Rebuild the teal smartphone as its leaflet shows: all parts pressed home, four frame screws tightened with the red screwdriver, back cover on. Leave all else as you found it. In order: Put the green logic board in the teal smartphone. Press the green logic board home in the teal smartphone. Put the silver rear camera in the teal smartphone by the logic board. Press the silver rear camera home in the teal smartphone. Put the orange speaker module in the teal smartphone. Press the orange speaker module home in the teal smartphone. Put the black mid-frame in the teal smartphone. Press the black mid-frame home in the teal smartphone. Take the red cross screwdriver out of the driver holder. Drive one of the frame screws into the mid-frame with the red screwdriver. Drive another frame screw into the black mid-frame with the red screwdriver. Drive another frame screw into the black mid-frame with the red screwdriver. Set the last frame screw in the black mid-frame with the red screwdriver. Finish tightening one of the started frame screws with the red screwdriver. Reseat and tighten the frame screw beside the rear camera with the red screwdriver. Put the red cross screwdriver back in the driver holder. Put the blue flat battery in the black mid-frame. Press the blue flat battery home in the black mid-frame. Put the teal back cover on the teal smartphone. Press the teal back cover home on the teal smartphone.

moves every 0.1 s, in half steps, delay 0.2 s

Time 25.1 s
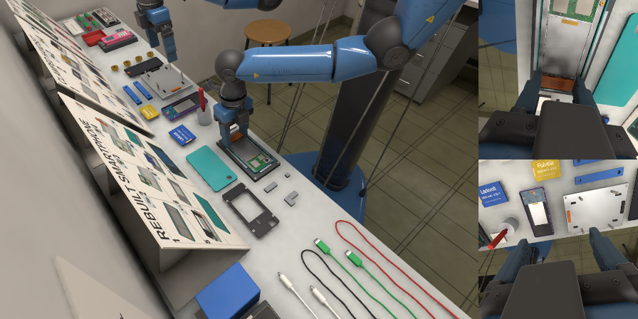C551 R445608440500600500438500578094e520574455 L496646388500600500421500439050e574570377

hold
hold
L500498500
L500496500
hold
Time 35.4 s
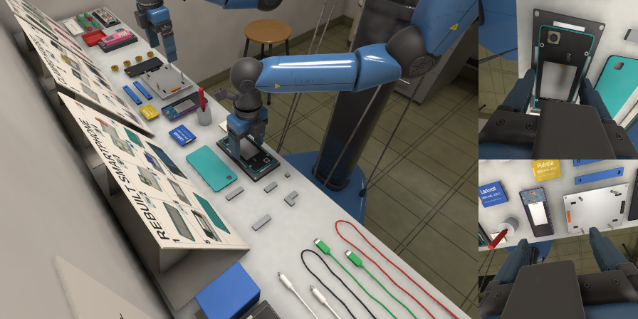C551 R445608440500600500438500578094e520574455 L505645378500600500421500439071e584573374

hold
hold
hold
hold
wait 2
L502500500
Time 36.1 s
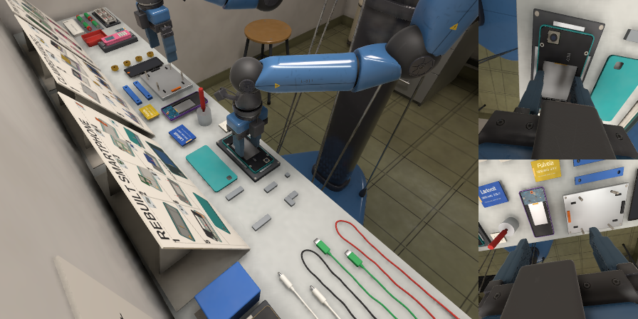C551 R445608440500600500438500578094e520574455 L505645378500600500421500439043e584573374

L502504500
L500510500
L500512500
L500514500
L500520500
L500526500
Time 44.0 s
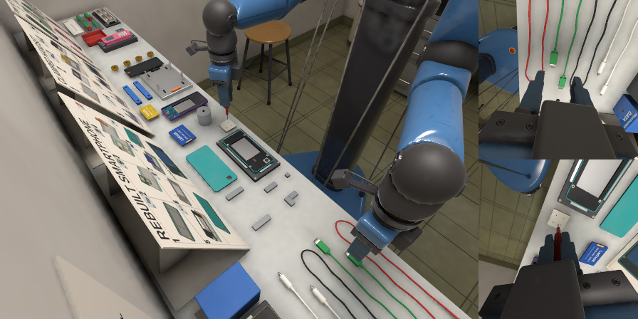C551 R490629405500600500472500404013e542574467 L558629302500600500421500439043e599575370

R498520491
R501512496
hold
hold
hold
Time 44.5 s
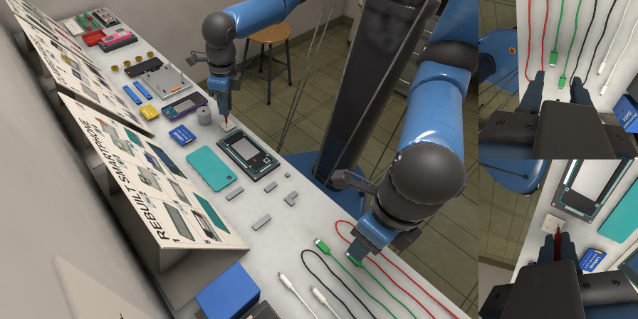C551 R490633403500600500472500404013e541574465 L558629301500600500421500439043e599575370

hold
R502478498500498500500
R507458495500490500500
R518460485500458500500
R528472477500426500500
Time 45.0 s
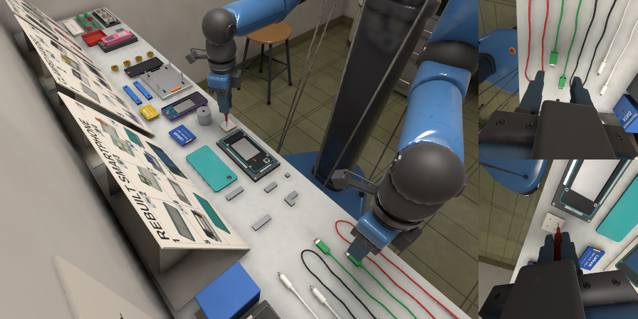C551 R491628403500600500476500403013e541574465 L558629301500600500421500439043e599575370

R530484476500412500500
R530494476500410500500
R530500474500410500500
R532504474500414500500
R527508479500436500500
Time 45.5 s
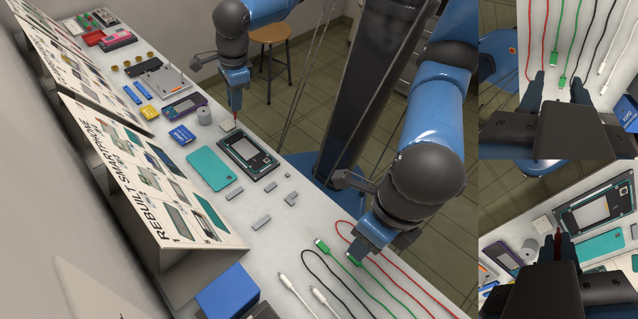C551 R499624396499600500552500415013e539575465 L558629301500600500421500439043e599575370

R520512484500460498500
R510510492500482498500
hold
R500500500498500500500
hold
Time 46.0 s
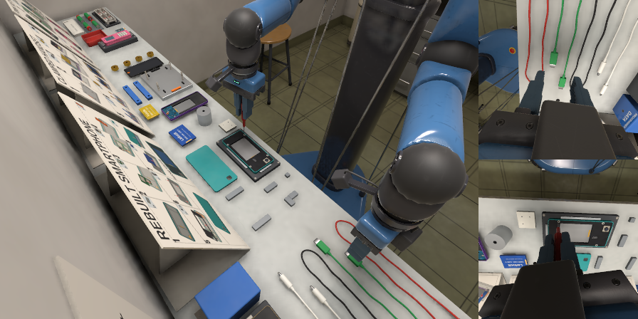C551 R503627392500600500578500437013e538575464 L558629301500600500421500439043e599575370

hold
R502506500
R502512500
R500514500
R500510500
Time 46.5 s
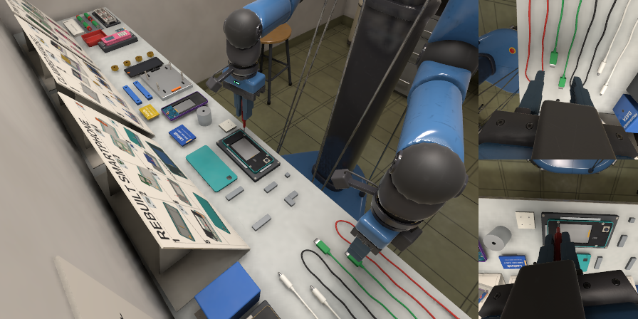C551 R503628392500600500578500437013e538575465 L558629301500600500421500439043e599575370

R500504500
hold
hold
R500502500
R500504500500508500500
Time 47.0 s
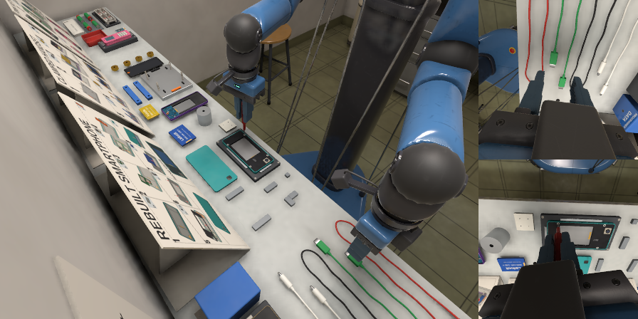C551 R503630392500600500578500437013e538575465 L558629301500600500421500439043e599575370

R500502500500550500500
R500502500500594500500
R500504500500614500500
R500504500502618500500
R500502500502618500500
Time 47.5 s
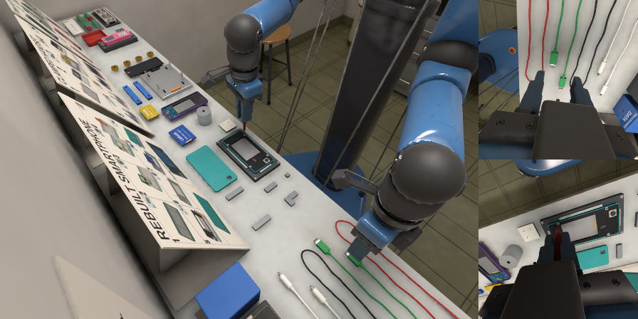C551 R503630392500600500519500402013e538575464 L558629302500600500421500439043e599575370

R500502500500618500500
R502504502500618500500
R502502500500618500500
R502502500500618500500
R500502500500618498500
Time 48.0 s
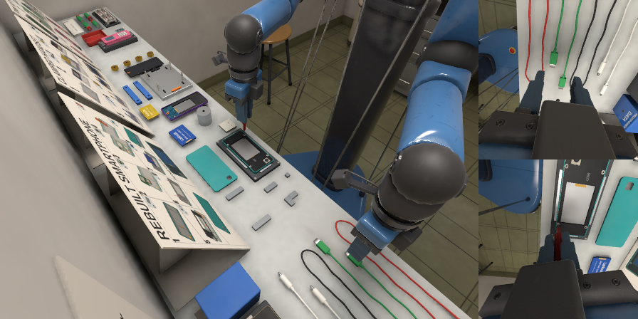C551 R503630392500600500420500440013e538575464 L558629302500600500421500439043e599575370

R500502500500618498500
R502502500500620500500
R502502500500618500500
R500502500500618498500
R500502500500618498500
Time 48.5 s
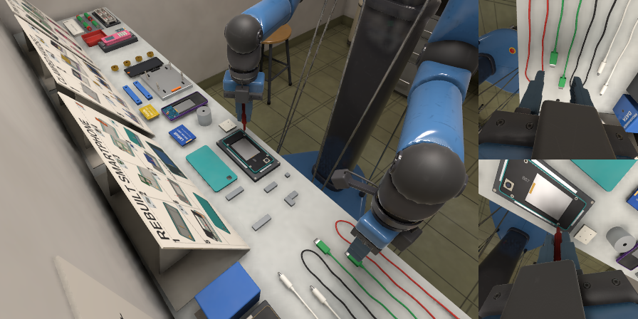C551 R503630392500600500407500536013e538575464 L558629301500600500421500439043e599575370

R502502500500618500500
R502502500500618500500
R500502500500618500500
R500502500498618500500
R500502500498618500500
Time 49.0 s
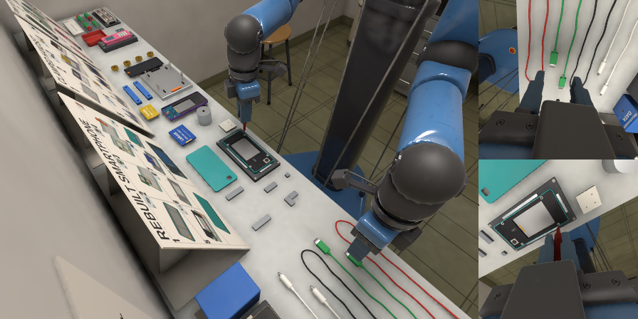C551 R503630392500600500491500600013e538575464 L558629301500600500421500439043e599575370

R500502500500618500500
R500502500500618500500
R500502500500618500500
R500502500498618500500
R500502500498620500500
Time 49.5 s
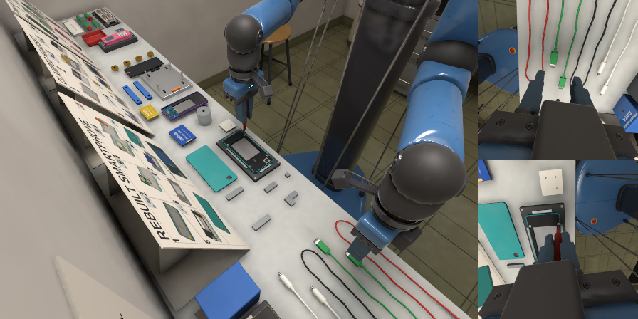C551 R503630392500600500591500541013e538575464 L558629301500600500421500439043e599575370

R500502500500610500500
R500494500500568500500
R500488500500524500500
R500490500
hold
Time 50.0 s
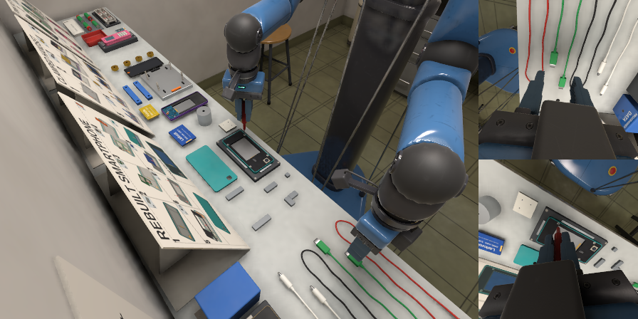C551 R503629392500600500598500479013e538575464 L558629301500600500421500439043e599575370

hold
R500502500500452500500
R500506500500402500500
R500504500500384500500
R502502500500382500500
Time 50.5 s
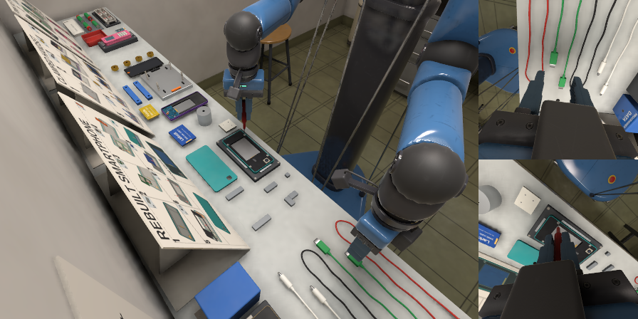C551 R503629392500600500599500515013e538575464 L558629301500600500421500439043e599575370

R502500500500382500500
R500500500500382500500
R500498500500384500500
R500498500500384500500
R500500500500382500500
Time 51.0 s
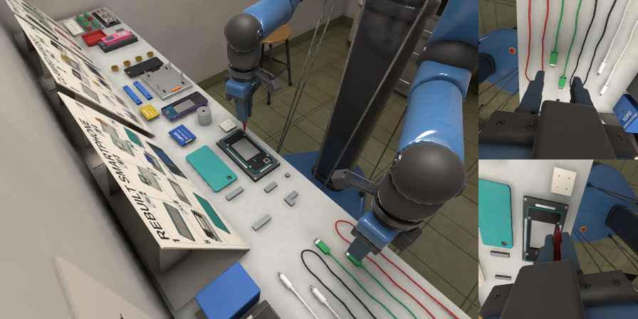C551 R503629392500600500529500596013e538575464 L558629301500600500421500439043e599575370

R500500500500382500500
R500500500500382500500
R500500500500382500500
R500500500500384500500
R500498500500382500500
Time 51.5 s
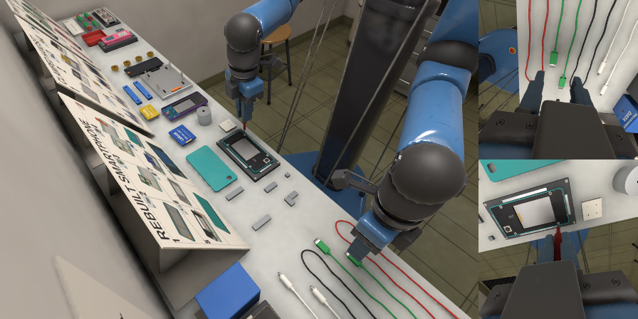C551 R503629392500600500420500559013e538575464 L558629301500600500421500439043e599575370

R502498500500382500500
R500500500500384500500
R500500502500382500500
R500498500500382500500
R500498500500382502500
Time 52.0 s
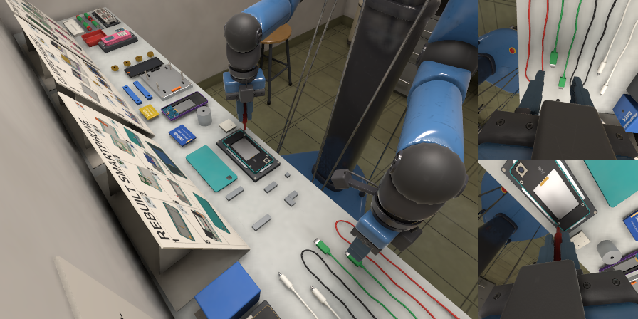C551 R503629392501600500407501463013e538575464 L558629301500600500421500439043e599575370

R500500500500382502500
R500500500500382500500
R500500500500392500500
R500504500500434500500
R500508502500484500500
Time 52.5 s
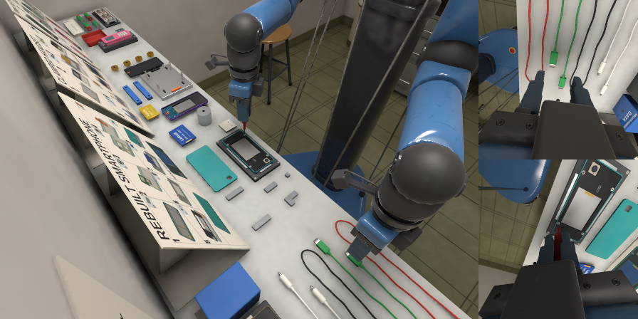C551 R503629392500600500490500400013e538575464 L558629301500600500421500439043e599575370

R500506500500546500500
R500502500500594500500
R500502500500614500500
R500502500500620500500
R500502500500620500500
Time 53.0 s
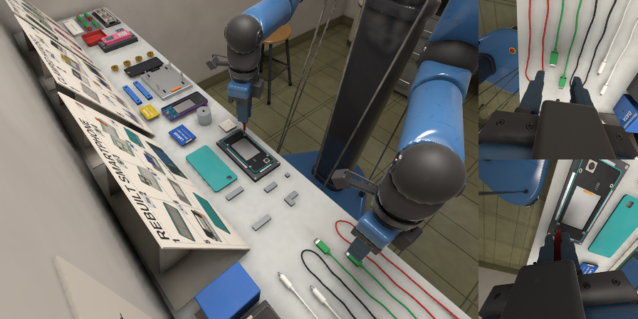C551 R503630392500600500445500416013e538575464 L558629302500600500421500439043e599575370

R502502500500620500500
R502502500500620500500
R500502500500618500500
R500502500500618498500
R500502500500620498500
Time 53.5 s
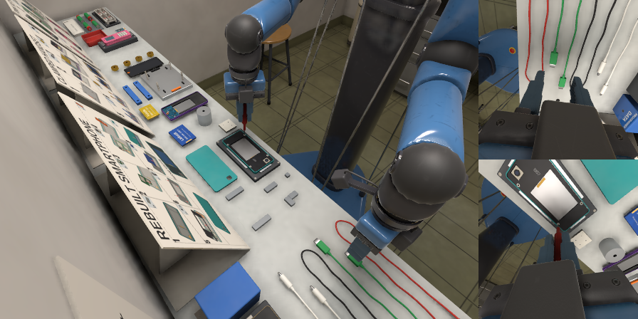C551 R503630392500600500401500513013e538575464 L558629302500600500421500439043e599575370

R502502500500620500500
R502502500500620500500
R500502500498620500500
R500502502498618500500
R500502500500618500500
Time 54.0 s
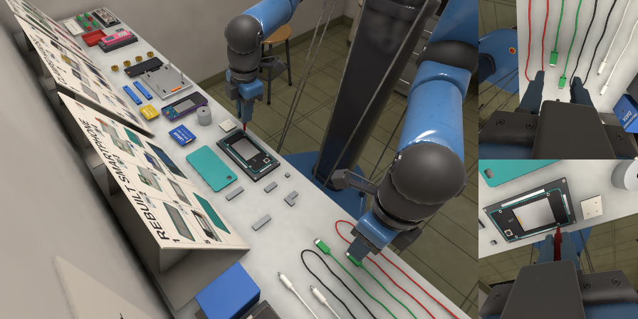C551 R503630392500600500480500598013e538575464 L558629302500600500421500439043e599575370

R500502500500620498500
R500502500500620500500
R502502500500620500500
R502502500498620500500
R500502500498618500500
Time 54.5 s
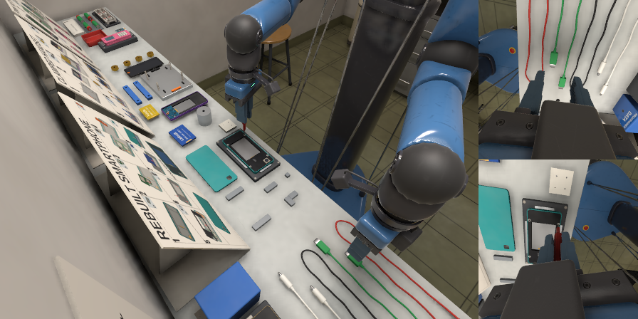C551 R503630392500600500572500569013e538575464 L558629301500600500421500439043e599575370

R500502500500618500500
R500500500500612500500
R500494500500570500500
R500488500500524500500
R500488500
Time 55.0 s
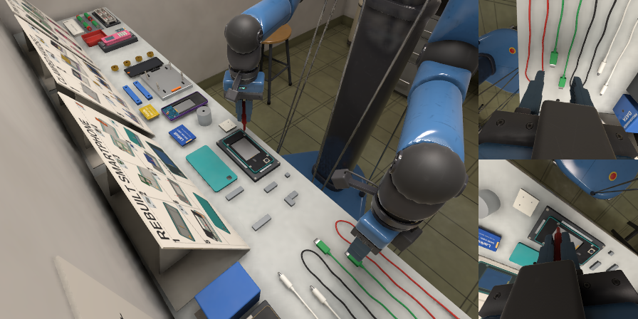C551 R503629392500600500598500478013e538575464 L558629301500600500421500439043e599575370

hold
hold
hold
R500504500500450500500
R500508500500400500500
R502506502500384500500
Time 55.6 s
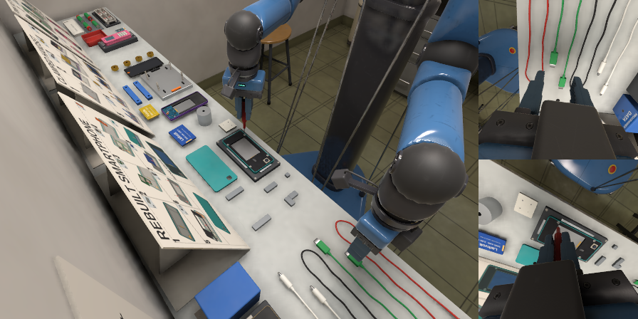C551 R503628392500600500599500483013e538575464 L558629301500600500421500439043e599575370

R500502500500384500500
R500500500500384500500
R500498500500382500500
R500498500500382498500
R500500500500382498500
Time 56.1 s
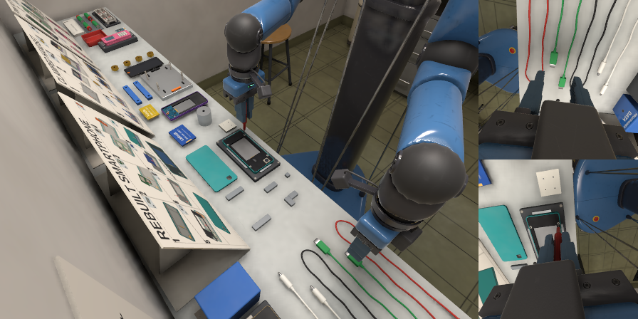C551 R503629392500600500560500580013e538575465 L558629301500600500421500439043e599575370

R500500500500382500500
R500500500500382500500
R502498500500382500500
R500498500500384500500
R500500500500382500500
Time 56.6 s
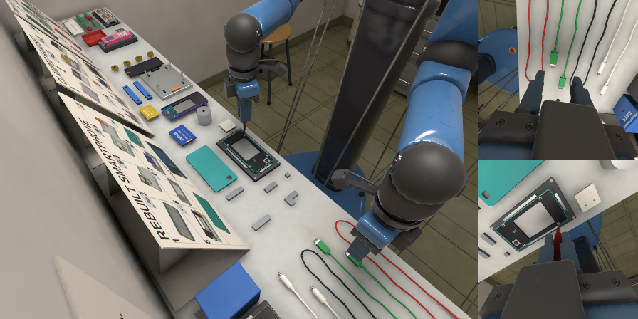C551 R503629392500600500453500588013e538575464 L558629301500600500421500439043e599575370

R500500500500382500500
R500500500500382500500
R500498500500382500500
R500498500500382500500
R500500500500384500500
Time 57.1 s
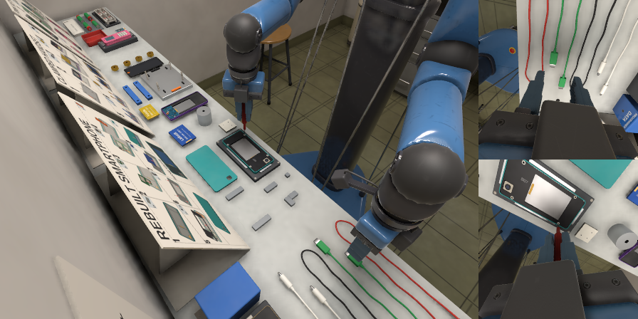C551 R503629392500600500401500485013e538575464 L558629301500600500421500439043e599575370

R500500502500384500500
R500500502500382500500
R500500500500382500500
R502500500500390500500
R500504500498432500500
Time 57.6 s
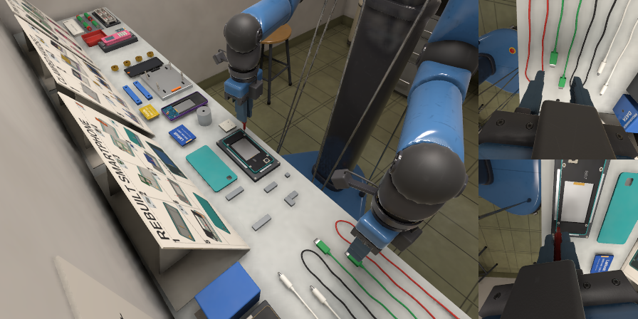C551 R503629392500600501471501404013e538575464 L558629301500600500421500439043e599575370

R500506500498484500500
R500504500500546500500
R500504500500594500500
R500502500500616500500
R500502500500620500500
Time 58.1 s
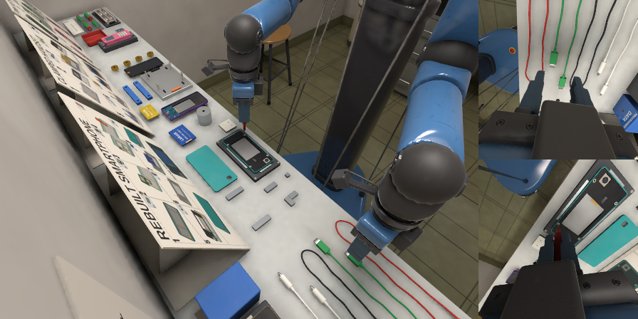C551 R503630392500600500466500406013e538575464 L558629302500600500421500439043e599575370

R500502500500620500500
R500502500500620500500
R500502500500618500500
R500502500500618500500
R500502500500620500500
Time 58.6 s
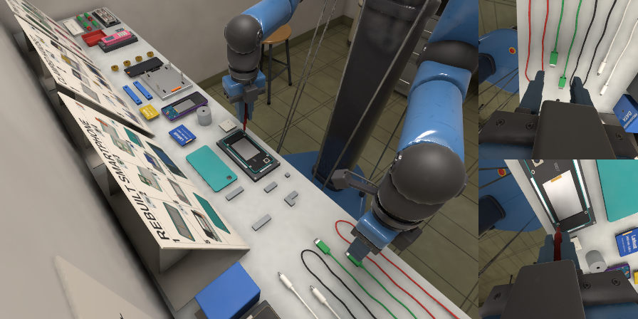C551 R503630392500600500400500491013e538575464 L558629302500600500421500439043e599575370

R500502500500620500500
R500502500500618500500
R500502500500618500500
R500502500498620500500
R500502502498620500500
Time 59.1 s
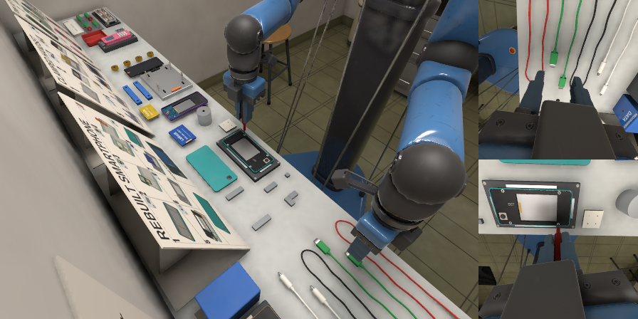C551 R503630392500600500449500586013e538575464 L558629301500600500421500439043e599575370

R500502500500620500500
R500502500500618500500
R500502500500618500500
R500502500498620500500
R500502500498620500500
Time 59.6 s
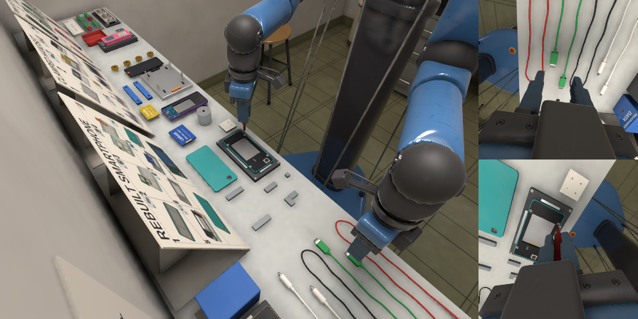C551 R503630392500600500545500589013e538575464 L558629301500600500421500439043e599575370

R500502500500618500500
R500502500500618500500
R500502500500612500500
R500494500500570500500
R502486500500524500500
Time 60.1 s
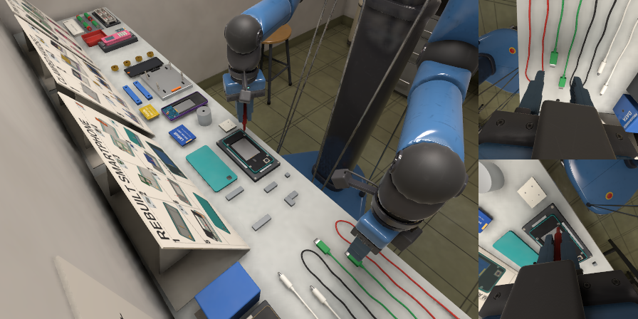C551 R503630392500600500600500499013e538575464 L558629302500600500421500439043e599575370

hold
R500496502
hold
hold
R500504498500450500500
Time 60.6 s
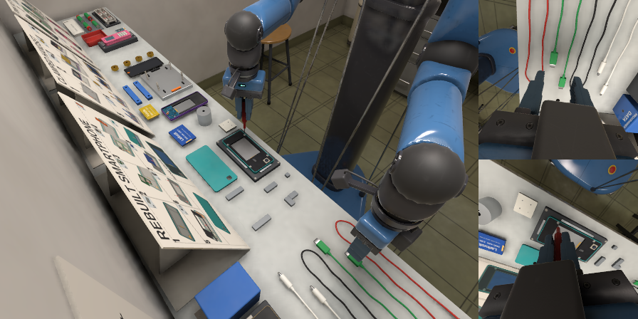C551 R503628392500600500598500478013e538575464 L558629301500600500421500439043e599575370

R500508498500400500500
R500504500500386500500
R500500500500384500500
R500500500500382500500
R500500500500384500500
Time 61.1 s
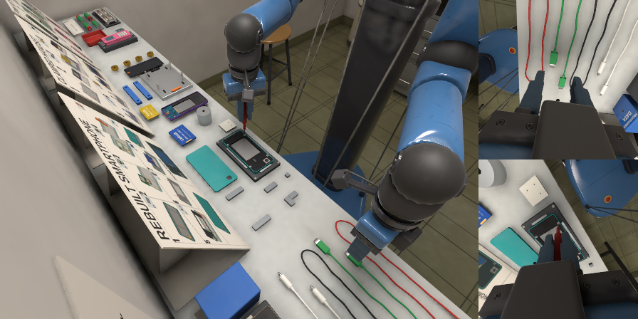C551 R503629392500600500582500557013e538575464 L558629301500600500421500439043e599575370

R500500500500382498500
R500500500500382498500
R500498500500382500500
R500498500500382500500
R500500500500384500500
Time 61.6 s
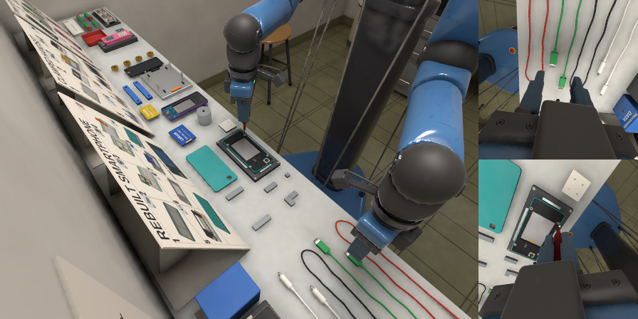C551 R503629392500600500496500600013e538575464 L558629301500600500421500439043e599575370

R500500500500384500500
R500500502500382500500
R500500500500382500500
R500498500500382500500
R500498500500382500500
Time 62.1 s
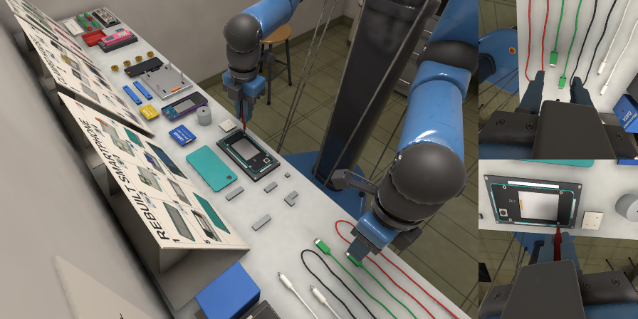C551 R503629392500600500408500540013e538575464 L558629301500600500421500439043e599575370

R500500500500384500500
R500500500500384500500
R500498500500382500500
R500498500500382500500
R500500500500382500500
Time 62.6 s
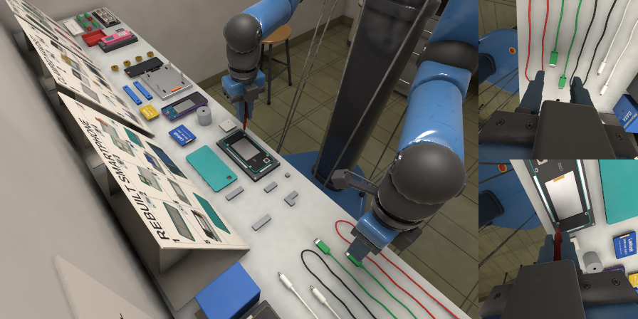C551 R503629392500600500432500427013e538575464 L558629301500600500421500439043e599575370

R502500500500390500500
R502504500500432500500
R500508500500486500500
R500506500500546500500
R500502500500594500500
